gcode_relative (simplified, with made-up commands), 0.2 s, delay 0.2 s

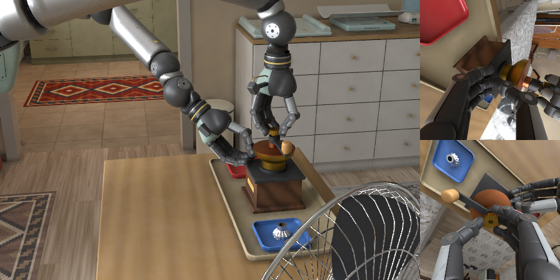R 661 -331 192, 1 0 -100, -41 91 0, 23, tips 0 -19 145, 23 12 145, 0 21 147, -23 12 145. L 621 -268 102, 50 -61 -61, 38 -48 79, 0, tips 0 16 144, 23 -2 146, 0 1 142, -23 -1 145. Base. Camera -12 -1372 663, 40 83 -38, 90 -44 -1

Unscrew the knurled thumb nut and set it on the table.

T1 G91 G1 X0.7 Y-0.7 Z-0.1 A-0.1 B0.2 C23.7 S7.2
T2 G91 G1 X0.0 Y0.0 Z0.0 A0.0 B0.0 C0.0 S5.8
